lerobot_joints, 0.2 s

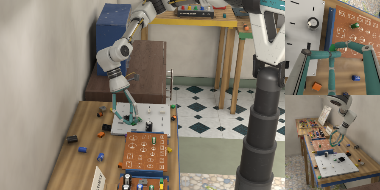R joints 30 74 -55 101 102 -63 -14, 409 -373 73, -6 49 -87, 90 40 17, 19, tips 0 19 187, 15 4 197, -13 4 197. Torso joints 524. Base. Camera 1498 844 1033, -61 -65 -45, -74 67 2
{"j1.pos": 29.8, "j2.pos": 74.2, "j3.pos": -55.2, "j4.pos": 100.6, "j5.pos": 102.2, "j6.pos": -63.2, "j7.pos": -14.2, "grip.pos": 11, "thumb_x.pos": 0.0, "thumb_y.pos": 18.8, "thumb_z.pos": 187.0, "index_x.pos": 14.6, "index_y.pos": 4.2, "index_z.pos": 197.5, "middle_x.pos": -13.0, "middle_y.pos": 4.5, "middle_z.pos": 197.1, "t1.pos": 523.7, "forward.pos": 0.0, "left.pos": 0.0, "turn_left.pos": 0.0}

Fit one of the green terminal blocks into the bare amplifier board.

{"j1.pos": 31.0, "j2.pos": 70.2, "j3.pos": -54.8, "j4.pos": 100.7, "j5.pos": 101.5, "j6.pos": -70.8, "j7.pos": -36.9, "grip.pos": 2, "thumb_x.pos": 0.0, "thumb_y.pos": 19.0, "thumb_z.pos": 186.9, "index_x.pos": -2.2, "index_y.pos": 3.0, "index_z.pos": 192.0, "middle_x.pos": 2.8, "middle_y.pos": 3.2, "middle_z.pos": 192.1, "t1.pos": 523.6, "forward.pos": 0.0, "left.pos": -0.2, "turn_left.pos": 0.0}
